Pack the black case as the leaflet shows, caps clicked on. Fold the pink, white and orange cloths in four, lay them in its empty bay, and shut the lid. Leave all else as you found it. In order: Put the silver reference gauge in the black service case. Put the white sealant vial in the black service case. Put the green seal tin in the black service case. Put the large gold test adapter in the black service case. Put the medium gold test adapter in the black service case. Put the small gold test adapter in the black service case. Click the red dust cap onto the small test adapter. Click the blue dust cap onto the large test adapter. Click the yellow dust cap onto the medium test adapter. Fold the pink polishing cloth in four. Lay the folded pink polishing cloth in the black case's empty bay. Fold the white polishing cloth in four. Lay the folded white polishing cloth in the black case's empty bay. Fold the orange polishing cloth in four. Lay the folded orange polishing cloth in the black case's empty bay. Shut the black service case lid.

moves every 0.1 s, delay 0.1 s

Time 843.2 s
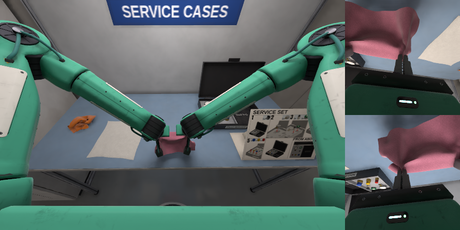C546 R516632344499591542400500498002e591527325 L481633342499591542400500497003e407527325 E500546

R500526523485500500500e506529506 L498525524485500500500
R501524525487500500500 L499523526487500499500
R501522527490500500500 L499522527490500500500
R500522527491500499500 L498522528491500500500
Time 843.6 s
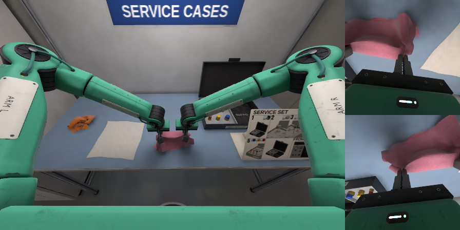C546 R516643355499597523400500498002e592538328 L481644353500597523400500497003e406536327 E500546

R501522527491500499500 L498522529491500500500
R500521528491500500500 L497521529492500500500
R501521529492500500500 L497520529492500500500
R501519530492500499500 L498519530492500500500
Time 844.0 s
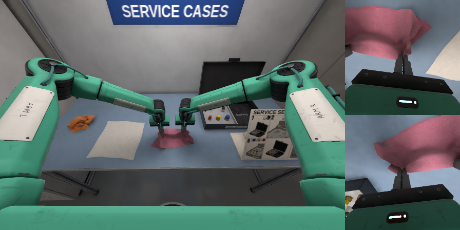C546 R515652366499599510400499498002e589546330 L480653364500599511400501497003e408544329 E500546

R501518530493500499500 L497518531493500501500
R501516527495500499500 L497516528495500501500
R501514523497500499500 L497513524497500501500
R502509516 L498509516
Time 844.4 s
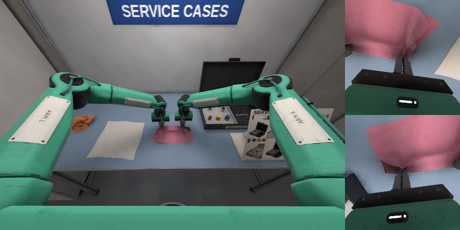C546 R515660378499600500400499498002e583557332 L480661376501600500400501497003e413556331 E500546

R502504509 L498505509
R502501504 L498501504
hold
hold
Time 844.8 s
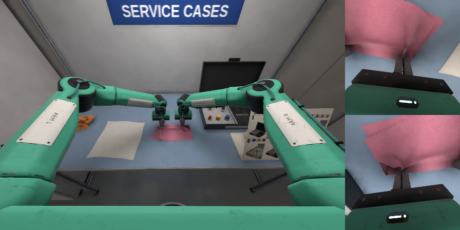C546 R515663382499600499400499498002e580562333 L480663381501600500400501497003e415560332 E500546

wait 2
R502499499 L498500499
R502500499
R502500499500499499514 L498500500500500501515
R503498500500500499506 L496499500500500501506
R503497500500500499505 L496499499500500501504
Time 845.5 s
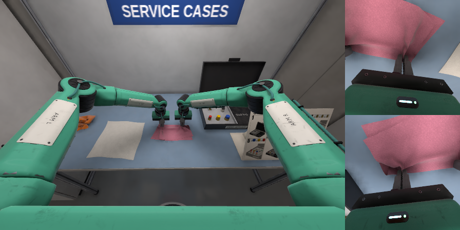C546 R515664382500600499400500498016e580562333 L480664381500600500400500497018e415560332 E500546

R503498499 L496499499
R503499499501500499506 L496500498500500500509
R503500499 L496500498
R502500499500500500506 L496500499500500500510
